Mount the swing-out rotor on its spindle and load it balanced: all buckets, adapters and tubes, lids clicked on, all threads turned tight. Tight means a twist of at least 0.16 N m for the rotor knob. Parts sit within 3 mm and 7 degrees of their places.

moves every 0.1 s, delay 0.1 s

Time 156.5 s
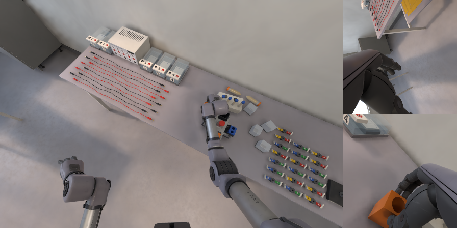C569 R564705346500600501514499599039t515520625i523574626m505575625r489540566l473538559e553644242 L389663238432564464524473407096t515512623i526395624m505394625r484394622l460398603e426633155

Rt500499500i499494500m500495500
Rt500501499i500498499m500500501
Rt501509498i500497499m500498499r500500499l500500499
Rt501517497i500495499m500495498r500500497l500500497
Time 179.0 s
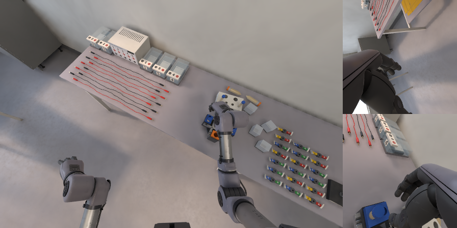C569 R565684324502600503474498596033t514523624i523571625m505571625r489540565l473538559e561650219 L389662239432564464524473407096t515512623i526395624m505394625r484394622l460398603e426633155

R537501553499504501500
R537502553500504501500
R534502549500503501500
R531502544500503500500
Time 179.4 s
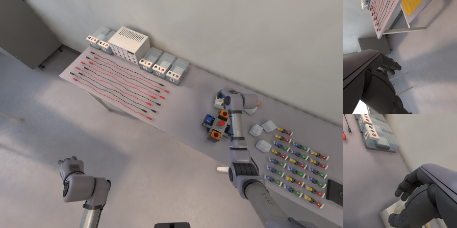C569 R580685346500600501479499598033t514523624i523571625m505572625r489540566l473538559e572643241 L389662239432564464524473407096t515512623i526395624m505394625r484394622l460398603e426633154

R522502532500503500500
R514501520
R505502509
R501501503
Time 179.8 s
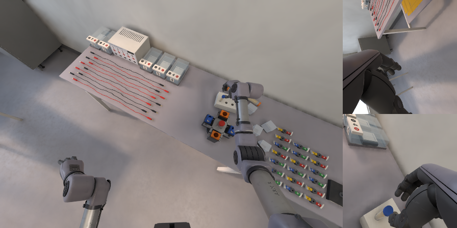C569 R589685358500600500482500598033t514523624i523571625m505572625r489540566l473538559e576634256 L389663238432564464524473407096t515512623i526395624m505394625r484394622l460398603e426633155

hold
hold
R500506500
R500512500
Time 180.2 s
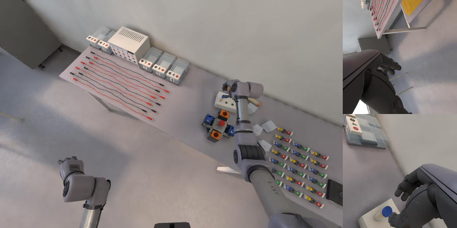C569 R589685359500600501482499598033t514523624i523571625m505572625r489540566l473538559e576633257 L389662238432564464524473407096t515512623i526395624m505394625r484394622l460398603e426633155

R499519499
R499523499
R500522500
R500515500t501502500m500498500
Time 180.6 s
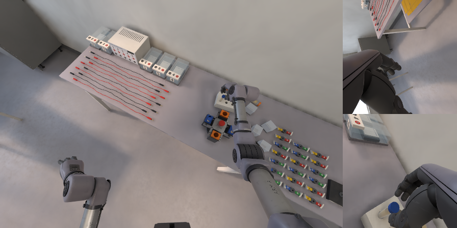C569 R589694358500600500482500598033t514523624i523571625m505572625r489540566l473538559e575633258 L389662238432564464524473407096t515512623i526395624m505394625r484394622l460398603e426633155

R500508500t501506500i500496500m500495500
Rm500495500
Rt500504500i500496500m500495500
Rt500504500i500496500m500495500
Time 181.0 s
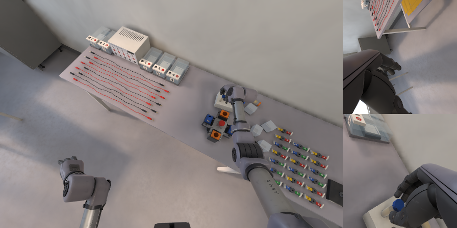C569 R589697358500600500481500598024t515528624i522568625m505567625r489540566l473538559e574633258 L389662238432564464524473407096t515512623i526395624m505394625r484394622l460398603e426633155

Rt500504500i500496500m500495500
R500500500499500500500i500496500m500494500
Rt500499500i500496500m500499499
Ri500496500m500500499
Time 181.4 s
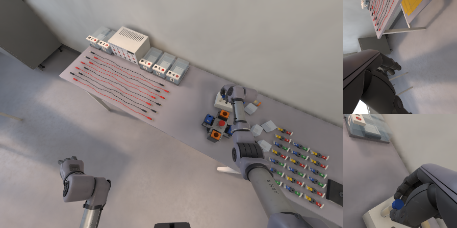C569 R589697358500600500482500598017t515530625i522563625m505562626r489540566l473538559e574632259 L389663238432564464524473407096t515512623i526395624m505394625r484394622l460398603e426633155

Ri500496500
Rt500505499i500500499m500497500
Rt501511498i500498499m500495499r500500498l500500498
R500499500r500500497
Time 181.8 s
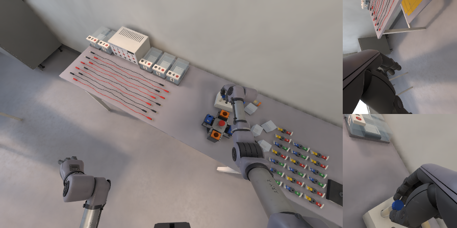C569 R589697358500600500482500598017t515529624i522561625m505561625r489540566l473538559e574632259 L389662238432564464524473407096t515512623i526395624m505394625r484394622l460398603e426633155

R500492500t501510497i500496499m500495498r500500497l500500497
R500483500t500509497r500500497
R501467500r500500497l500500498
R499452499500499500500i500495499r500500497l500500498
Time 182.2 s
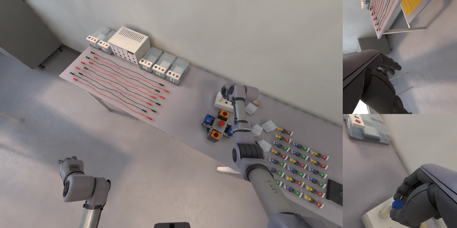C569 R589692358500600500482500598015t515531624i522562625m505561625r489540562l473538556e574633258 L389662238432564464524473407096t515512623i526395624m505394625r484394622l460398603e426633155

R493447490500495500500t501510498m500494498r500500497l500500498
R484449478500489501500t501511497i500495498m500493497r500501497l500501498
R474464463500482501500t501513496i500494498l500501498
R467478453499477502500r500501498l500501498
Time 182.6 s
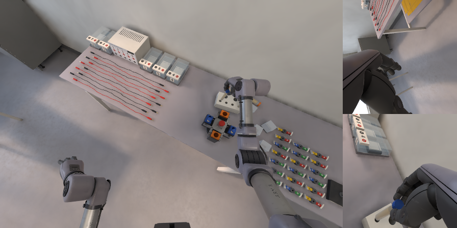C569 R585671352500600501472499596015t515531624i522561625m505561625r488541558l473538554e577636253 L389663238432564464524473407096t515512623i526395624m505394625r484394622l460398603e426633155

R462486447499474502500m500493497r500501499l500501498
R463488448499474502500r500501499
R466490452499476502500r500502499l500501499
R470495458499479502500
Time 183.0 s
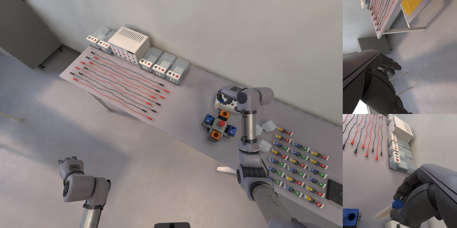C569 R570664331499600500440499580014t515532624i522561625m505561625r488542556l472540551e580642239 L389662238432564464524473407096t515512623i526395624m505394625r484394622l460398603e426633155

R480504473499486502500
R490512487499493502500
R497510496t501511497m500494497
R499505499t501508498i500496499
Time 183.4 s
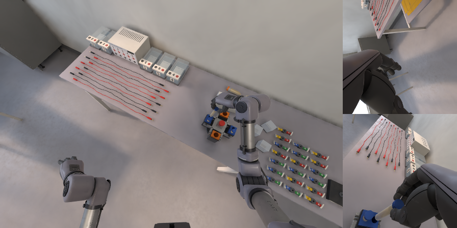C569 R563666322497600499428498569014t515532624i522561625m505561625r488543556l472540551e579645232 L389662239432564464524473407096t515512623i526395624m505394625r484394622l460398603e426633155

hold
Rt500509498m500495498
hold
R500505500501500499500
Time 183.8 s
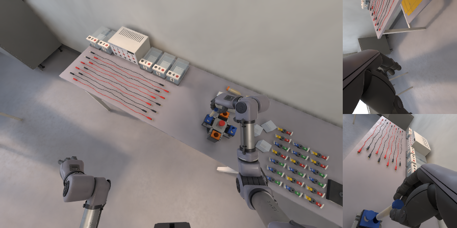C569 R563667321497600499428498569015t515531624i522561625m505561625r488543556l472540551e579645231 L389663238432564464524473407096t515512623i526395624m505394625r484394622l460398603e426633155

R500510500
R499514499501500499500
R500515500
R500518500
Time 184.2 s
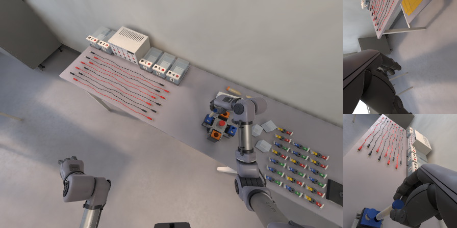C569 R563671321498600500428498569015t515531624i522561625m505561625r488543556l472540551e578646230 L389662238432564464524473407096t515512623i526395624m505394625r484394622l460398603e426633155

R500521500
R500526500
R500530500
R500529500
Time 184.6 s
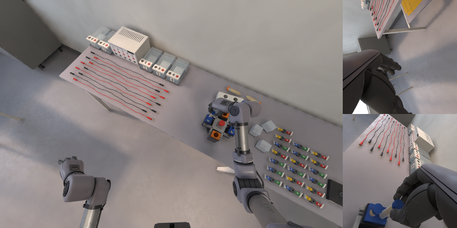C569 R563681322498600500428498569015t515531624i522561625m505561625r488543556l472540551e576647228 L389662238432564464524473407096t515512623i526395624m505394625r484394622l460398603e426633155

R500523499
R500517500
R500513500
hold
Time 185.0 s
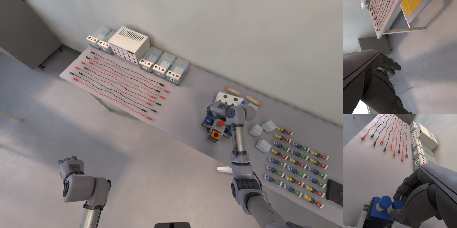C569 R563690321498600500428498569015t515531624i522561625m505561625r488543556l472540551e574648227 L389663238432564464524473407096t515512623i526395624m505394625r484394622l460398603e426633155

R500502500
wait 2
Rt501508498i500497499m500496498
Rt500503500i500499500m500499500
Rt500499500i500501500m500501500
hold
Rt500499500i500501500m500501500
Rt500499500i500501500m500501500
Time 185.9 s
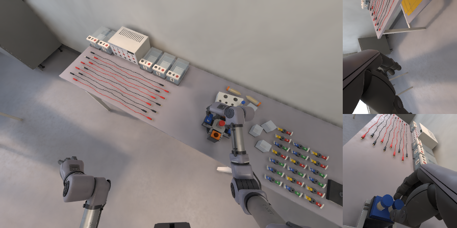C569 R563691321498600500428498569018t515529625i522562625m505562625r488543556l472540551e574648227 L389663238432564464524473407096t515512623i526395624m505394625r484394622l460398603e426633155

Rt500497500i500503500m500503500
Rt500496500i500504500m500504500
Rm500504500r500498503l500499503
Rt500499500i500502500r500499505l500499504
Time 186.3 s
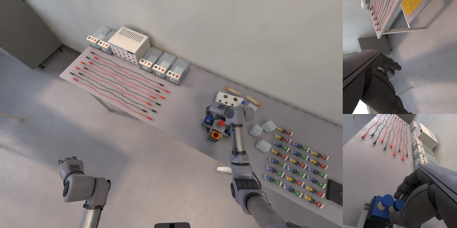C569 R563691321498600500428498569025t515526625i522566625m505566625r488543556l472540551e574648227 L389662238432564464524473407096t515512623i526395624m505394625r484394622l460398603e426633155

Rr500499505l500499504
Ri500501500r500499506l500499504
R500499500l500499504
R501493500r500499504l500499503
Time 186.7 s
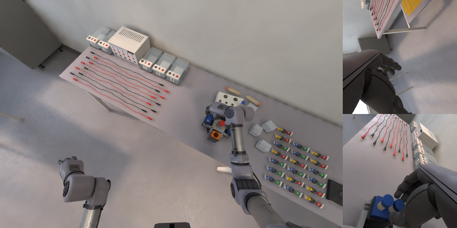C569 R563691321498600500428498569027t515525625i522568625m505567625r489541563l473538557e574648227 L389662238432564464524473407096t515512623i526395624m505394625r484394622l460398603e426633155

R504486502500501500500t500499500i500501500m500502500r500499502l500499502
R517482508500505500500t500497500i500504500m500504500
R532482515500510499500
R546489521500514499500
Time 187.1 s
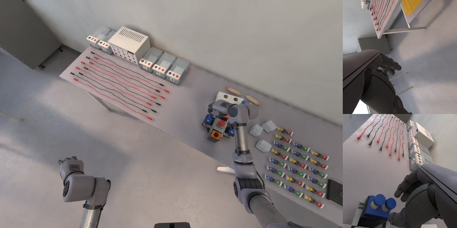C569 R567686323498600501431498572031t515524625i523570625m505570625r489540566l473537559e577647228 L389662238432564464524473407096t515512623i526395624m505394625r484394622l460398603e426633155

R554497524500516500500
R558502526500518500500
R559502527500519499500
R557502527500519499500
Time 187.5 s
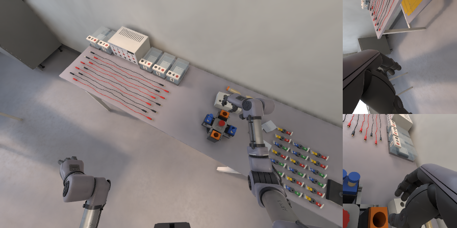C569 R589684334499600500450499586034t515523625i523572625m505571625r489540566l473537559e589641233 L389663238432564464524473407096t515512623i526395624m505394625r484394622l460398603e426633155

R558502526500518499500
R553502524500517499500
R547502521500515499500
R533502516500511499500
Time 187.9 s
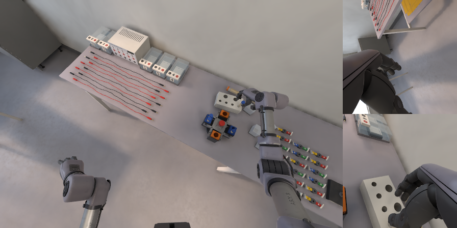C569 R612685344499600500473500596034t515523625i523572625m505571625r489540566l473537559e596634243 L389663238432564464524473407096t515512623i526395624m505394625r484394622l460398603e426633155

R522501510500507499500
R509501505
hold
hold
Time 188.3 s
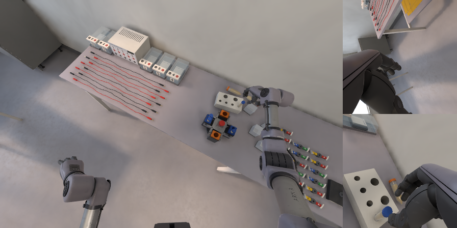C569 R620685348499600500481500598034t515523625i523572625m505571625r489540566l473537559e597629250 L389663238432564464524473407096t515512623i526395624m505394625r484394622l460398603e426633155

hold
R500506499
R500512499
R500519500
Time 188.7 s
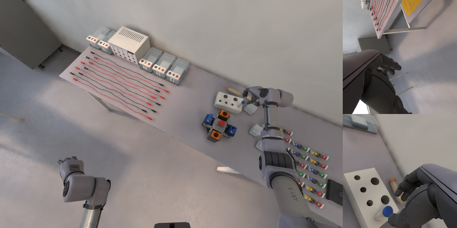C569 R620687348500600500481500598034t515523625i523572625m505571625r489540566l473537559e597629250 L389663239432564464524473407096t515512623i526395624m505394625r484394622l460398603e426633155

R499523500
R499522500501500499500
R500516500t500504500i500499500m500498500
R501509499t500507500i500496500m500495500
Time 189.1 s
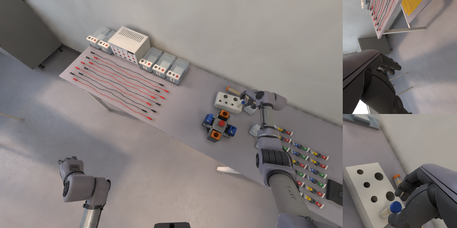C569 R620695348500600500481500598034t515523625i523572625m505571625r489540566l473537559e594629252 L389662238432564464524473407096t515512623i526395624m505394625r484394622l460398603e426633155

Rt500507500i500496500
R500500500t500506500i500495500m500495500
Rt500505500i500495500m500495500
Rt500505500i500495500m500495500
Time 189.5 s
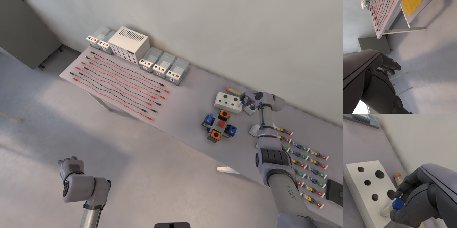C569 R620697348501600501481499598020t515531625i522566625m505565625r489540566l473537559e594629253 L389663238432564464524473407096t515512623i526395624m505394625r484394622l460398603e426633155

Rt500506500i500495500m500495500
Rt500503499i500499500m500499500
Rt501508497i500498499m500497498r500500499l500500499
Rt501514495i500495498m500495497r500500497l500500498
R500499500t502516495i499493498m500493497l500500497
